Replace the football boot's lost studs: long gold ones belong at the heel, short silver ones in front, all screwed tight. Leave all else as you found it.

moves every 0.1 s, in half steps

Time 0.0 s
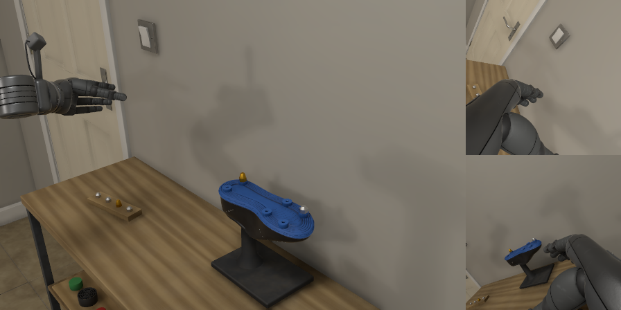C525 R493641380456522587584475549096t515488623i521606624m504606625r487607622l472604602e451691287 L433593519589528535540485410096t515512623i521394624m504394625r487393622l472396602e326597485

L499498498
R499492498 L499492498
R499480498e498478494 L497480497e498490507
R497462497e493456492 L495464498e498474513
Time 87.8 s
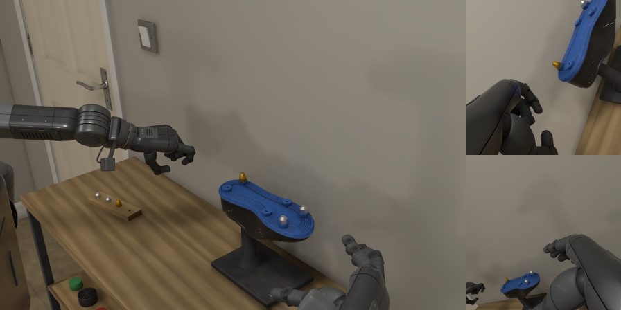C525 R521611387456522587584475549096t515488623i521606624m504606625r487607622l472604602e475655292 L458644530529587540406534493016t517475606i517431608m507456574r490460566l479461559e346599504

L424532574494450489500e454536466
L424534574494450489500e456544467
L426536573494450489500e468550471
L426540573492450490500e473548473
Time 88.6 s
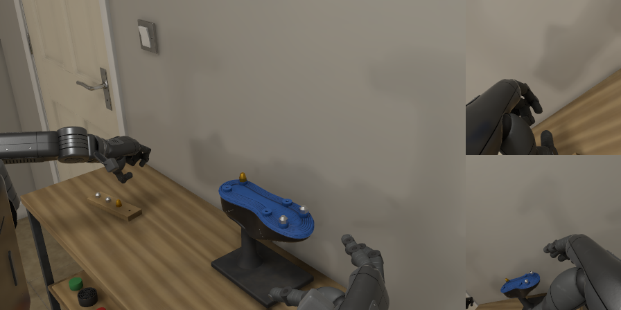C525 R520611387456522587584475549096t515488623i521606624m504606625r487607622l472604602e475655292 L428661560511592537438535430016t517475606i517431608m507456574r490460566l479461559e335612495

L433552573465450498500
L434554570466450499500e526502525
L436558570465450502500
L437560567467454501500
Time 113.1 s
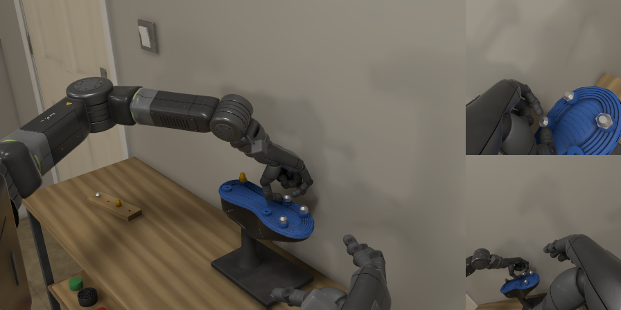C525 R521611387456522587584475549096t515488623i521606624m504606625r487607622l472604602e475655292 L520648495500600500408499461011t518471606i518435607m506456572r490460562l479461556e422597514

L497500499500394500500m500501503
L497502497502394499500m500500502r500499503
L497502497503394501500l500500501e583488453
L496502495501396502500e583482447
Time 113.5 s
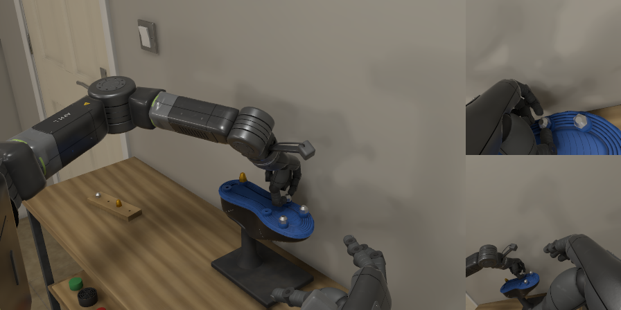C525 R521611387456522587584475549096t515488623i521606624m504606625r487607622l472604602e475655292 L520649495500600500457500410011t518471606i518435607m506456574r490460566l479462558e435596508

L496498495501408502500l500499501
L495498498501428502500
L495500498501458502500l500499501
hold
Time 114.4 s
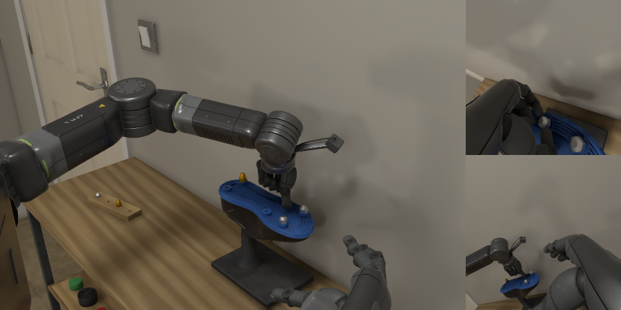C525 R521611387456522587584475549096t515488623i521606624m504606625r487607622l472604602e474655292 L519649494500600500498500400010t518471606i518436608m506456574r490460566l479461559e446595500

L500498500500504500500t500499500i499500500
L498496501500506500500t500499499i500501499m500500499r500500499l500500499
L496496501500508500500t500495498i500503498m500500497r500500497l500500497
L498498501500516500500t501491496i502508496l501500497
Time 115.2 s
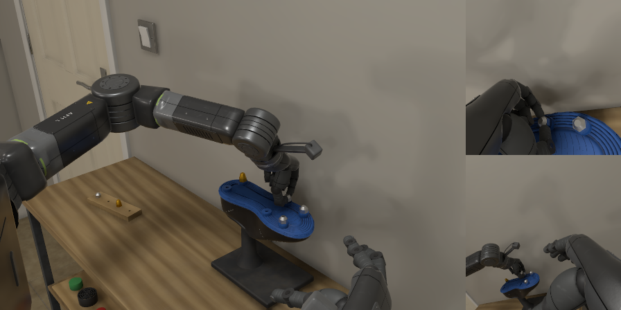C525 R521611387456522587584475549096t515488623i521606624m504606625r487607622l472604602e475655292 L520649495499600499449499414004t518467606i518440606m507456569r490460561l479460555e435595507

L501498502500610500500m500500497r500500497l500500498e424510542
L501498502499610498500t501492496i501506497m500500497l500500498
L502498499499604498500t501493497i501505498m500500497r500499498l500499498
L502498499499596498500m500500497l500499498
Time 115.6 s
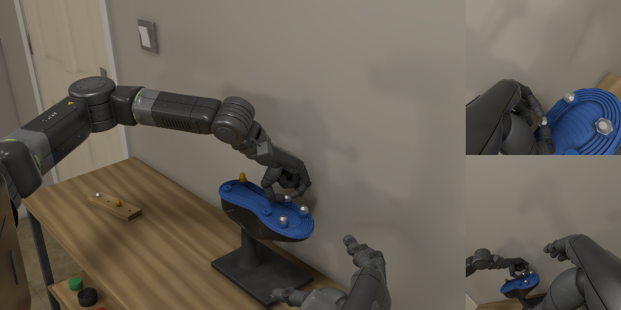C525 R521611387456522587584475549096t515488623i521606624m504606625r487607622l472604602e475655292 L520649495499600500404499471004t518467606i518440607m507456565r491460558l479460553e422597514

L502498499499590498500m500499498r499499498
L502498499499588498500t501494497i501504498m500499498r499499499l500499499
L501498497499586498500t500494497e518514496
L501498497497578499500t500495498i500504499r500498499
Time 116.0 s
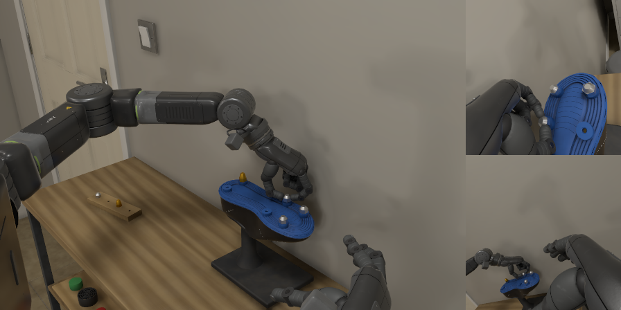C525 R521611387456522587584475549096t515488623i521606624m504606625r487607622l472604602e475656292 L521649495499600501405499531004t518467606i519440607m507455563r490459557l478459551e422601514

L501498497497566499500
L499498498499540498500
L499498498
Li501503499
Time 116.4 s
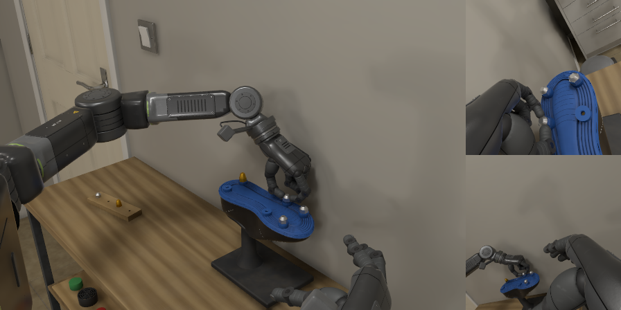C525 R521611387456522587584475549096t515488623i521606624m504606625r487607622l472604602e475656292 L521649495500600500419500558004t518467606i518440607m507455563r490457556l478459551e426603513

Lt500496498
Lt500497498i501502499
Lt500498499i500501499
L497498499501498502500t500501500i499500500
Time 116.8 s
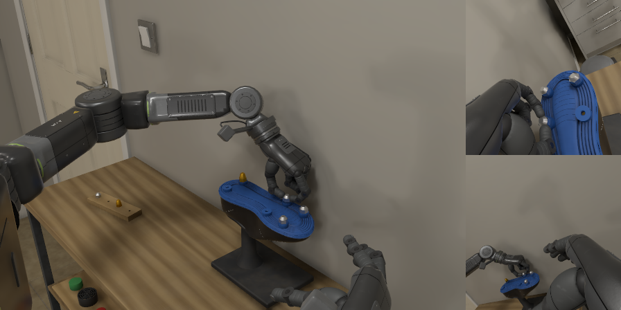C525 R521611387456522587584475549096t515488623i521606624m504606625r487607622l472604602e475656292 L521649495500600500419500558004t518467606i519440607m507455563r490457556l478459551e426603513

L497496499500490500500i499499500
L497492499500478500500t500502500i500498500
L497492499500458500500t500503500i500497500
L497492499500434500500t500503500i500497500
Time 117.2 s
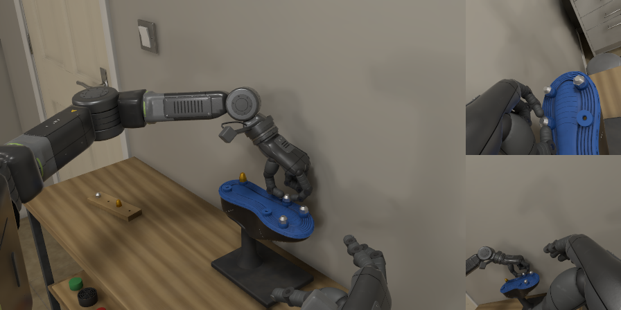C525 R521611387456522587584475549096t515488623i521606624m504606625r487607622l472604602e475656292 L521649495500600500411500545008t518469606i518438607m507455563r490457556l478459551e423602514

L496496499500420500500m500501504r500501502l500501502e475472507
L496496499502414499500i499498500m500502507r500502506l500501503
L497496497500412500500t499500500m500501509r500501505l500501503e505488496
L497500497500406500500t499500500r500501503l501501505
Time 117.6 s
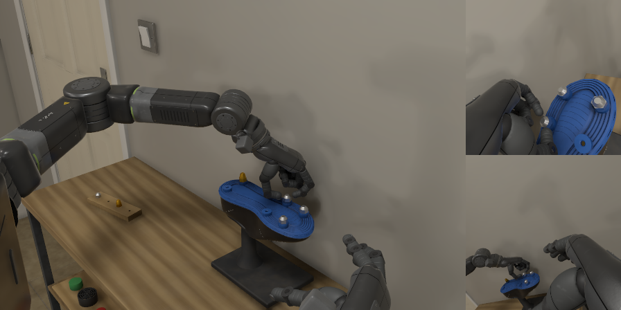C525 R521611387456522587584475549096t515488623i521606624m504606625r487607622l472604602e475655292 L520648495499600500401499489010t518471606i518435607m507457569r490459561l478460554e421597515

L497500499500400500500m500500505r500500502
L497498499502396499500r500500502l500500503
L497500497502392499500r500500502l500500502
L497500497503392501500r500500502
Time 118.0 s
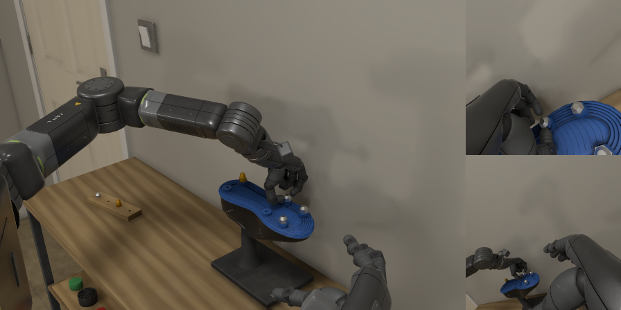C525 R521611387456522587584475549096t515488623i521606624m504606625r487607622l472604602e475656292 L520649495500600499431500428010t517471606i518435607m507457574r490459563l478460558e430596511

L497502497501394502500r500500502e582484450
L496502495501408502500r500500502l500500501
L495498498501424502500
L495500498501452502500r500501501
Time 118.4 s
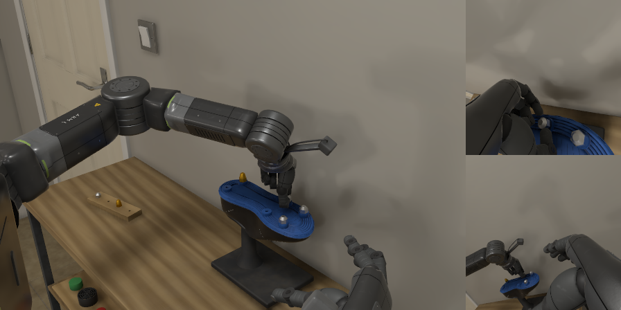C525 R521612387456522587584475549096t515488623i521606624m504606625r487607622l472604602e475655292 L520649495500600500488500401010t517471606i517435607m507457574r490459565l478460559e444595502

hold
hold
hold
hold
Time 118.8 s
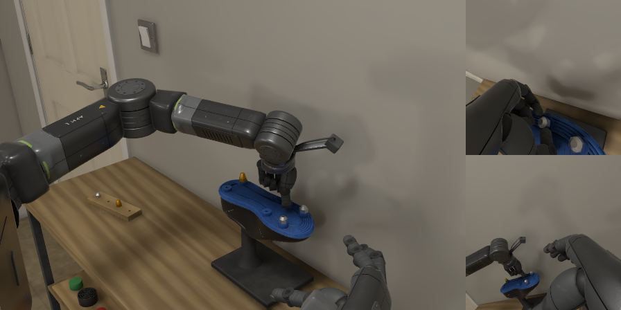C525 R521611387456522587584475549096t515488623i521606624m504606625r487607622l472604602e475655292 L519649495500600500497500400010t517471606i518435607m507457574r490460566l478460559e446595500

Lt500498500i500501500
L497496499500502500500t500495500i500504500
L497496499500504500500
L498496501500506500500t500499500i500500501
L498498501500508500500t500499499i500501499m500499499r500500499l501500499
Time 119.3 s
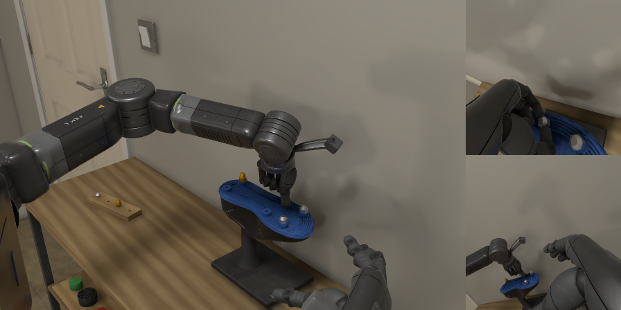C525 R521611387456522587584475549096t515488623i521606624m504606625r487607622l472604602e475655292 L519649494500600500493500400006t517468607i518437608m507457574r490460566l478460559e445595500

L498498501500516500500t501496497i501504497m500500497r500500497l501500498
L499498503500548500500t501492496i501507496l501500497e466490525
L499498503500582500500m500500497r500500497
L499496504497602499500t501491496i501506498m500500497r500500497l500500498
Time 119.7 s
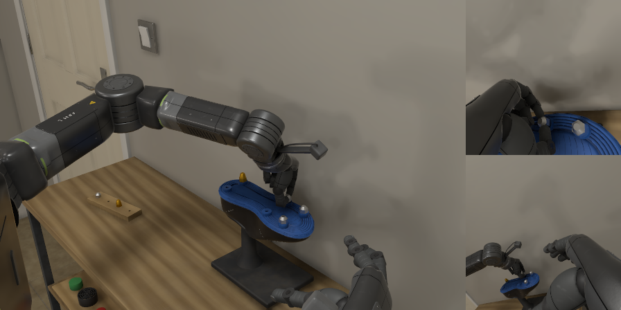C525 R521611387456522587584475549096t515488623i521606624m504606625r487607622l472604602e475655292 L520649495499600500456500410004t518467606i518440606m507457570r490460562l479460556e439594505

L499496504497608499500m500500497r500500497l500500498
L501498502499610498500t501491496i501507498m500500497r500500497l500500498e422512543
L501498502499608498500m500500497r500500497l501499498
L501498502499602498500m500500497l500499498
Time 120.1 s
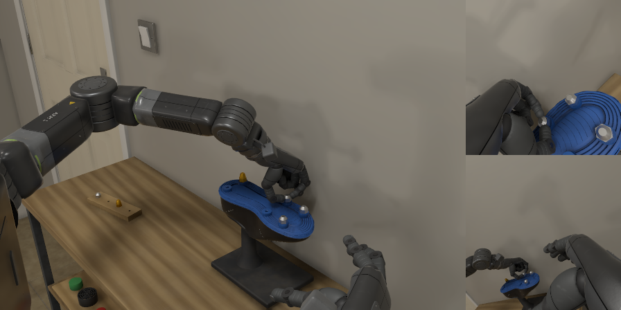C525 R521611387456522587584475549096t515488623i521606624m504606625r487607622l472604602e475655292 L520649495499600500407499464004t518467606i518440607m507457567r490460559l479460554e424597513

L500498500499594498500i501506497m500500497r500499498l500499498
L500498500499590498500t500493496l500500498
L502498499500588500500t500493497i501505498m500499498r500499498l500499498
L502498499499586498500t500494497r499499499
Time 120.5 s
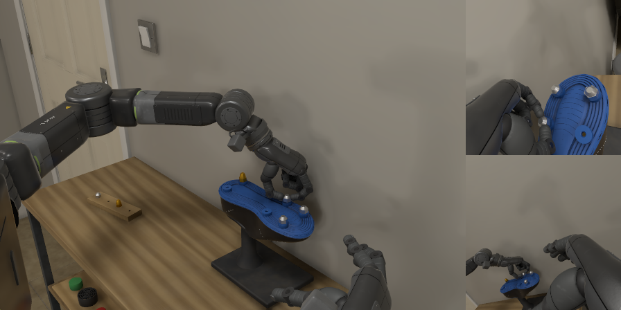C525 R521611387456522587584475549096t515488623i521606624m504606625r487607622l472604602e475655292 L520649495499600501403499524004t518467606i518440607m507456564r491459557l478459551e421600515

L501498497499578498500i501504498m500499499e524512491
L501498497497566499500m500499499r499498499
L499498498498540501500t500495497
Li500504499
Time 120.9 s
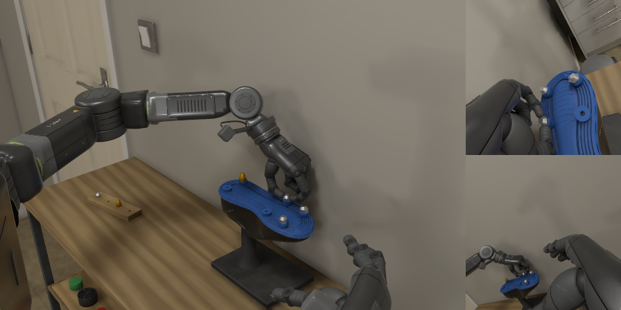C525 R521611387456522587584475549096t515488623i521606624m504606625r487607622l472604602e475655292 L521649495500600500419500558004t518467606i519440607m507455563r490457556l478458551e426602513

hold
Lt500494497i500505498
Li501505498
Lt500497499i500502499
L499498498500498500500t500501500i500499500
L499496498500490500500
L497492499500478500500t500502500i500498500
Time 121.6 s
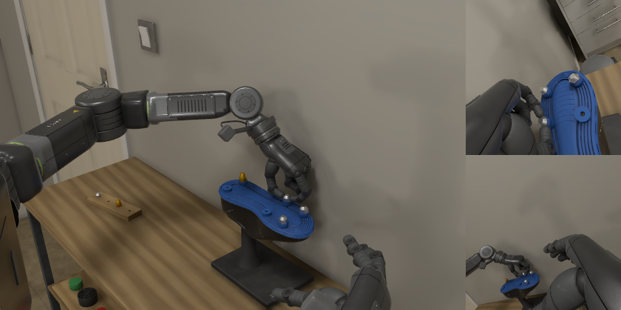C525 R521611387456522587584475549096t515488623i521606624m504606625r487607622l472604602e475655292 L521649495499600500417500556006t518468606i518439607m507455562r490457556l478458551e425602513

L498490501500458500500t500503500i500498500
L496494501502436499500i500497500
L496496499502420499500t500502500m500501505r500501502l500501501
L495496498500414500500t500501500m500501506r500502506l501502505
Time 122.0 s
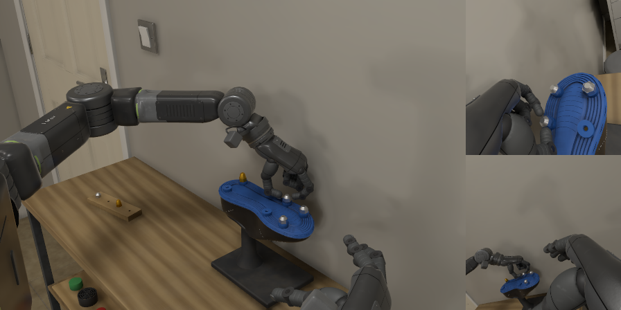C525 R521611387456522587584475549096t515488623i521606624m504606625r487607622l472604602e475655292 L520649495499600501402499520010t518471606i518436607m507455563r490457556l478458551e421600515

L497496497499410498500i500499501m500500506r500501505l500502504
L499498498500406500500m500500506r500501503l501502504
L497500499502400499500m500500505r500500502l501502503
L497500497502396499500i499499500m500501504r500500502l501501503
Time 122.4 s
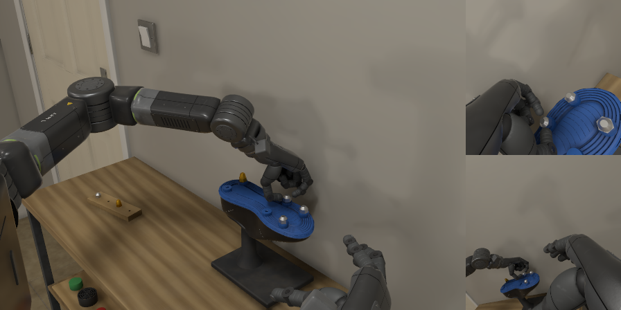C525 R521611387456522587584475549096t515488623i521606624m504606625r487607622l472604602e475655292 L520649495499600500410499457011t518471606i518435608m507456572r490459562l479461556e424597513

L497500497502394499500r500500502
L497500497500392500500m500500501r500500502
L497500497501394502500r500500502l500499501e582486450
L496500495501408502500r500500502
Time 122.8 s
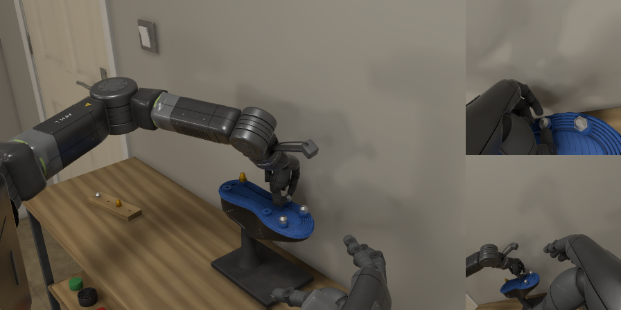C525 R521611387456522587584475549096t515488623i521606624m504606625r487607622l472604602e475655292 L520649495500600499462500408011t518471606i517434608m507456574r490459564l479462558e438596506

L496498495501424502500l500499501
L495500498501452502500r500501501
hold
hold
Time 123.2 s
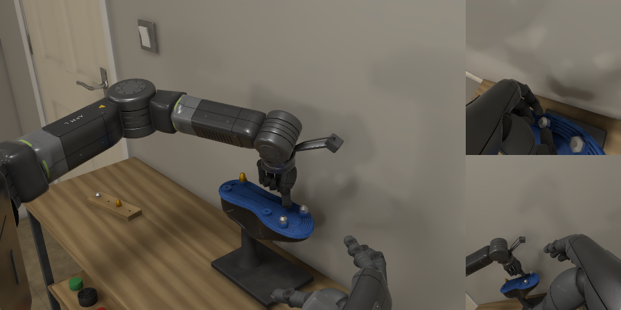C525 R521612387456522587584475549096t515488623i521606624m504606625r487607622l472604602e475655292 L519649495500600500497500400011t518471606i517434608m507456574r490460566l479461559e446595500

hold
hold
Lt500496500i501504500
L499500498500504500500t500495500i501505500
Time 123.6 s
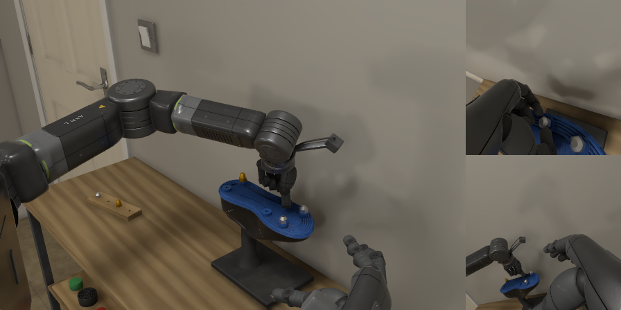C525 R521611387456522587584475549096t515488623i521606624m504606625r487607622l472604602e475655292 L519649495500600500497500400008t518470606i518436608m507456574r490460566l479461559e446595500

hold
L496498501500506500500t500499499i500501499
L496498501500508500500t500497498i500503498m500500498r500499498l500500498
L498498501500516500500t501493496i501506496m500500497r500500497l501500497e488492508
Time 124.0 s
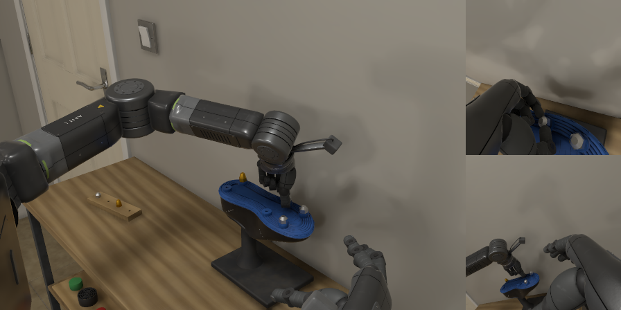C525 R521611387456522587584475549096t515488623i521606624m504606625r487607622l472604602e475655292 L519649494500600500491500400005t518467606i518439607m507456573r490460565l478461558e445595501

L499498503500546500500m500500497
L499498504498582501500t501491496i501507497m500500497r500500497l501499497
L499498504498602501500t501491497m500500497r500500497e421504552
L501498502499608498500m500500497l500500498
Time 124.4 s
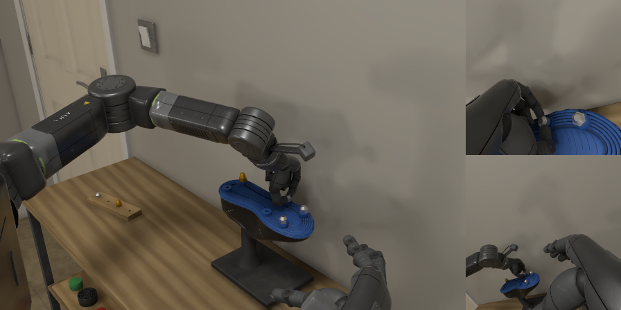C525 R521611387456522587584475549096t515488623i521606624m504606625r487607622l472604602e475655292 L520649495499600500440499420004t518467606i518440607m507456569r490460561l479460555e435595508

L501498502499608498500m500500497r500500497l500500498
L501498502499608498500t500492496i501506497m500500497l500500498e433514532
L502498499499602498500t500493497i501506498m500500497r500499497l500499498
L502498499499594498500t500494497i501505498m500500497l500499498
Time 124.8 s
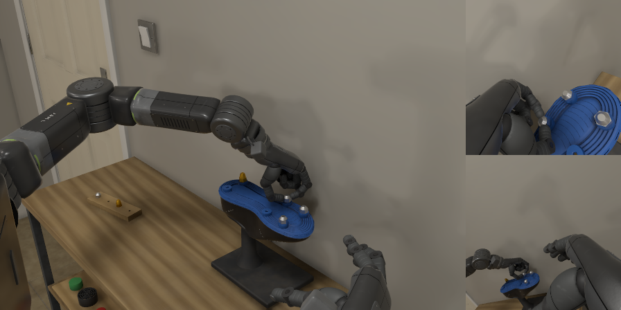C525 R521611387456522587584475549096t515488623i521606624m504606625r487607622l472604602e475655292 L520649495499600500402499480004t518466606i518440607m507456565r490459558l478459553e422597514

L502498499499590498500r500499498
L502498499499588498500m500499498r500499499
L501498497499586498500t501495498i501504498r500499499l500499499
L501498497499578498500r500499499
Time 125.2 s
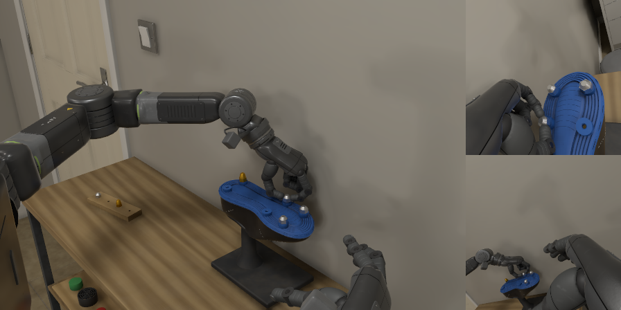C525 R521611387456522587584475549096t515488623i521606624m504606625r487607622l472604602e475655292 L521649495500600500408500538004t518466606i518440607m507455563r490458557l478458551e422601515

L501498497498566501500t500496498r500499499
L499498496500538500500r499499499e524502491
hold
hold
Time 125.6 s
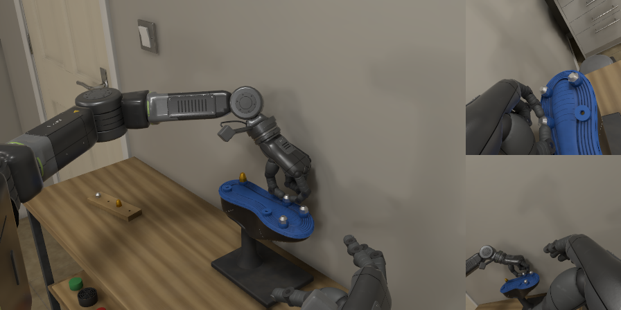C525 R521611387456522587584475549096t515488623i521606624m504606625r487607622l472604602e475655292 L521649495500600500419500558004t518467606i519440607m507455563r490458556l478458551e426603513

hold
Li500503499r500499500
Lt500498499i500502499
L499498498500496500500t500501500i501500500r500501500
L499494498500486500500i500499500r500501500
L497492499500472500500t500502500i500498500
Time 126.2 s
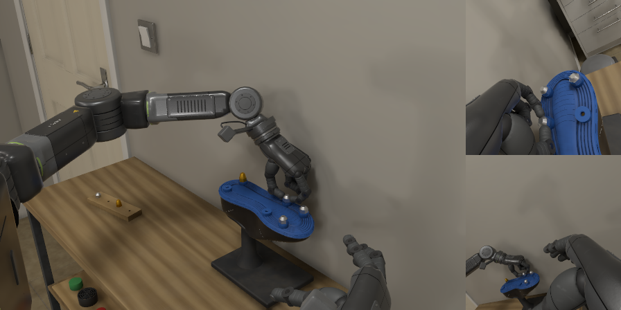C525 R521611387456522587584475549096t515488623i521606624m504606625r487607622l472604602e475655292 L521649495500600500417500555006t518468606i519439607m507455563r490458556l478458551e425602513

L496492499500448500500t500502500i499497500
L496496501500426500500t500503500
L497496499500416500500i500498500m500501504r500500503l501502502
L497496499500412500500i500498500m500501506r500501504l500501503
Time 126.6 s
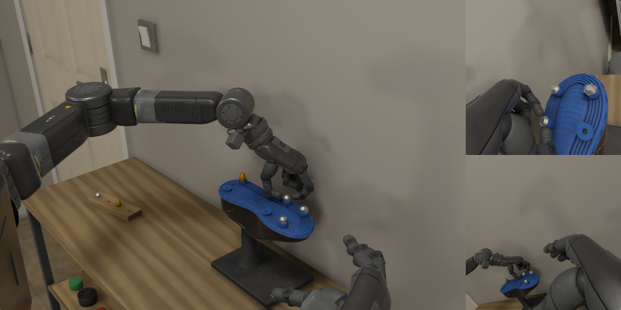C525 R521611387456522587584475549096t515488623i521606624m504606625r487607622l472604602e475655292 L520649495499600500401499514010t518471606i518436607m507455563r490458557l478458551e420599515

L497496497502410499500r500502508l501502506
L497498499502402499500m499500506r500501506l500501504
L497500499502398499500m499500506
L497500499502394499500r500500502l500500502
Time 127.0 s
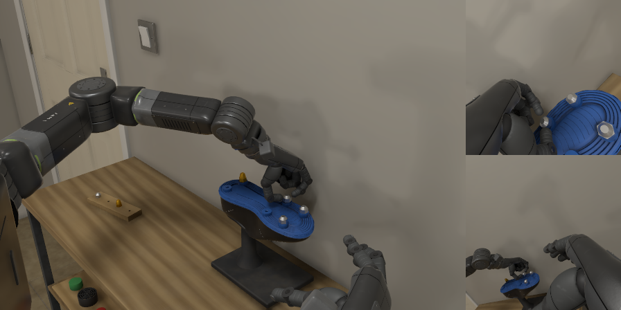C525 R521611387456522587584475549096t515488623i521606624m504606625r487607622l472604602e475655292 L520649495499600500413499451010t518471606i518435607m506456572r490460564l478460557e425597513

L497500497500394500500r500500502
L495500498500394500500
Re500500500 L494500496501398502500l501500501e579488448
L496500495501412502500
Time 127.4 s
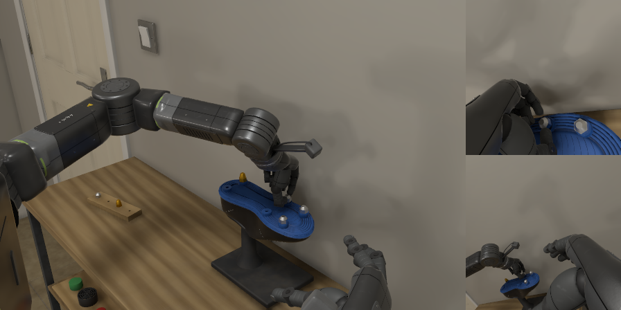C525 R521611387456522587584475549096t515488623i521606624m504606625r487607622l472604602e475655292 L519649495500600499467499406011t518471606i518435607m506456574r490460566l478460558e439596505

L497498497501434502500t500501500
L495500498501464502500l500501501
hold
hold
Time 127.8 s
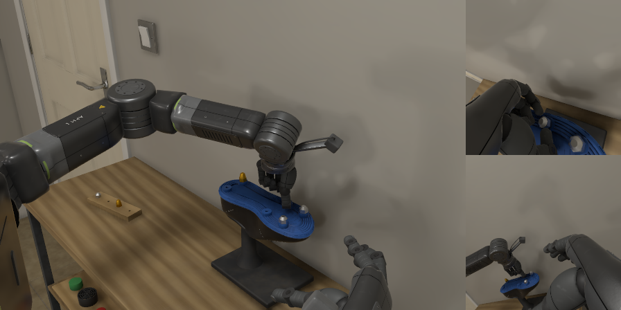C525 R521611387456522587584475549096t515488623i521606624m504606625r487607622l472604602e475655292 L519649495500600500497500400011t518472606i518435607m506456574r490460566l479461559e446596500

hold
L500498500500502500500t500499500
L500498500500504500500t500495501i500504501
L500498500500506500500t500495500
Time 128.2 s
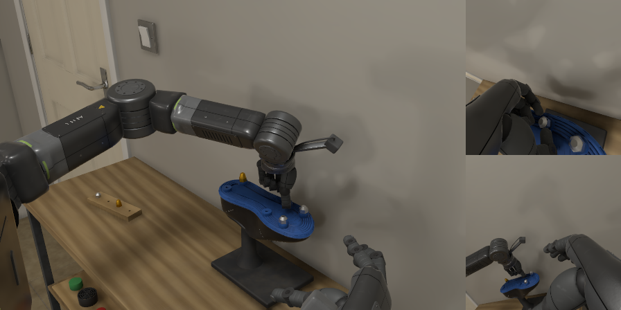C525 R521611387456522587584475549096t515488623i521606624m504606625r487607622l472604602e475655292 L519649495500600500495500400010t518471606i518435607m506456574r490460566l478461559e446596500

L497498499500506500500t500496500i500505500
L497496499500506500500t500501499i500501499
L498498501500514500500t500499498i500502498m500500499r500500499l500499499
L499498503500548500500t501495497i501505497m500500497r500500497l501500497e466492525
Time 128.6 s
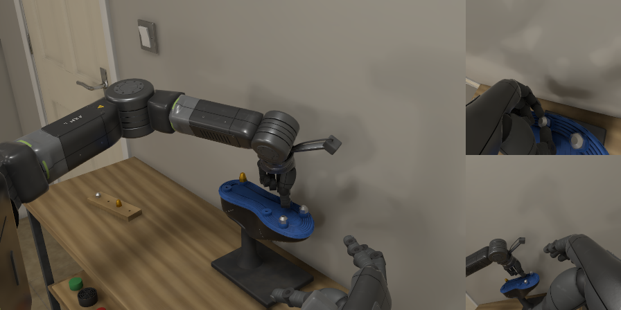C525 R521611387456522587584475549096t515488623i521606624m504606625r487607622l472604602e475655292 L520649494500600500490500401006t518469606i518439607m506456574r490460566l478461559e444596501

L499498503500582500500t501491496i502508496l501499497
L499496503500602500500t501492497i501507497m500500497r500500497
L499496503497608499500t501491496i501507497m500500497r500500497l501499498
L501498502497608499500i501508497l500500498e423510540
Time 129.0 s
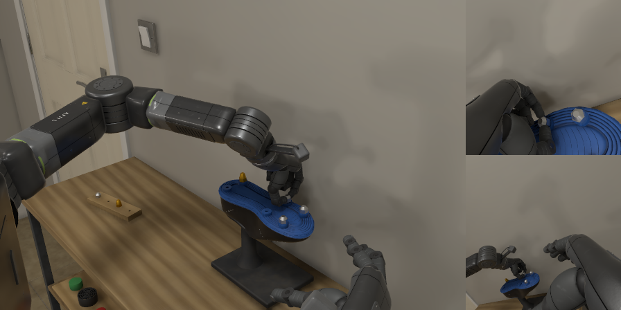C525 R521611387456522587584475549096t515488623i521606624m504606625r487607622l472604602e475655292 L520649495499600500433499426004t518467606i518440607m506456570r490460562l479460556e431596510

L501498502499608498500t500492496m500500497r500500497l500500498
L500498500499602498500t500493497i501507498m500500497r500500497l500500498
L500498500499594498500i500506497l500499498
L500498500499590498500t500495498i500505498m501500497r500499497l500499498
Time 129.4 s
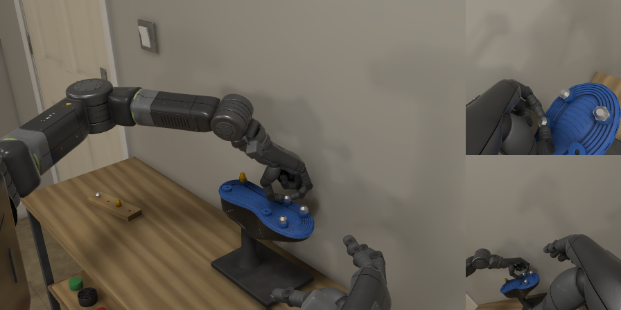C525 R521612387456522587584475549096t515488623i521606624m504606625r487607622l472604602e474655292 L520649495499600500401499487004t518467606i518440607m506456566r490460559l479460553e421598514

L500498500499588498500t500496498i501504498m501500497l500499498
L502498499499586498500m500499498
L502498499497578499500t500497499i501503499r500499499l500499499
L501498497497566499500i500503499r500498499
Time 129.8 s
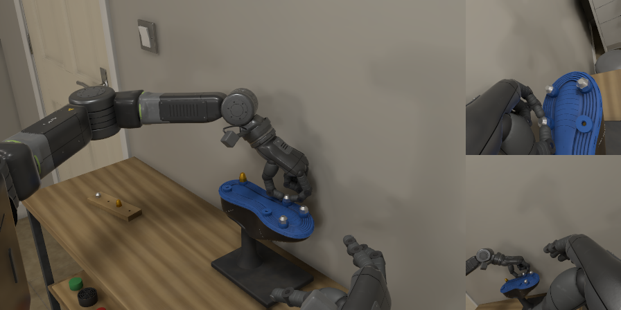C525 R521611387456522587584475549096t515488623i521606624m504606625r487607622l472604602e474655292 L521649495500600500410499544004t518467606i519440607m506455563r490459557l478459551e423602514

L499498498499540498500m500500501r500499500l500500501
L499498498500516500500t500498499
Lm500500502r500500501
Li500502499r500500502l501501501
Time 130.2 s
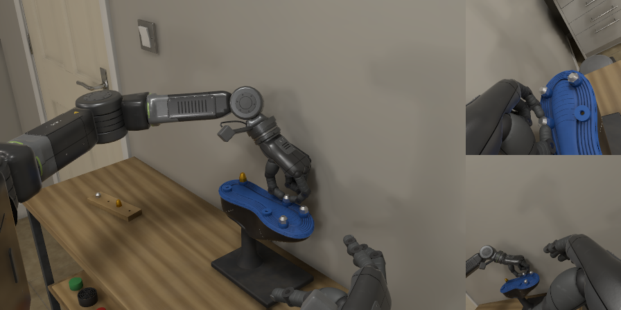C525 R521611387456522587584475549096t515488623i521606624m504606625r487607622l472604602e474655292 L521649495500600500419500559004t518467606i518440607m506455564r490458557l478459552e426604513

hold
Lt500499500i500501500r499500500
L497498499500496500500t500501500i500501500m500500499r500500499l499499499
L497496499500490500500i500499500e491490503
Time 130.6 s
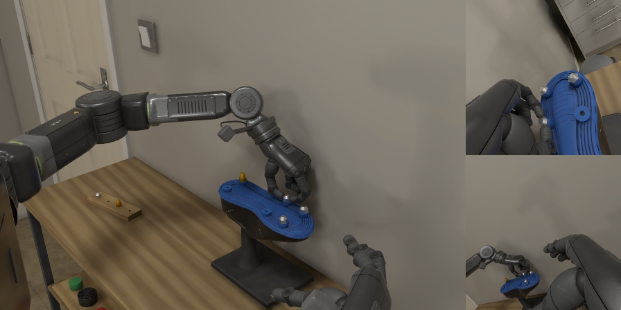C525 R521611387456522587584475549096t515488623i521606624m504606625r487607622l472604602e474655292 L521649495500600500418500557005t518468606i518440608m506455565r490458558l478459552e426604513

L498492501500480500500t500502500i500498500
L498492501500458500500t500503501i500497500
L496492499500434500500t500503500i500497500
L496496499500418500500i500497500m500501504r500500502l501500501
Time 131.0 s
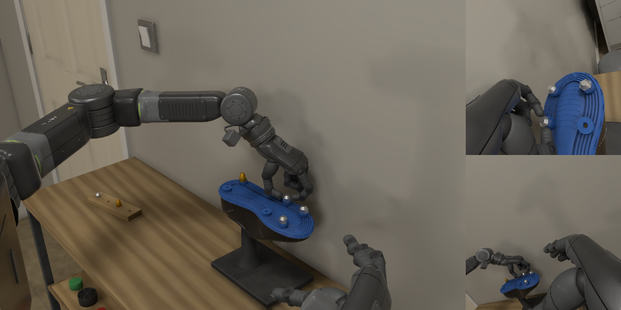C525 R521611387456522587584475549096t515488623i521606624m504606625r487607622l472604602e475655292 L520649495499600500404499527010t518471607i518437608m506455565r490458557l477458552e422601514

L497496499499414498500i499498500m500500506l501502505
L497498497499412498500t499500500m500501507r500502506l501501503
L497498497500406500500m500500505l501503504
L497498499502400499500m500500504r499500504l501501503
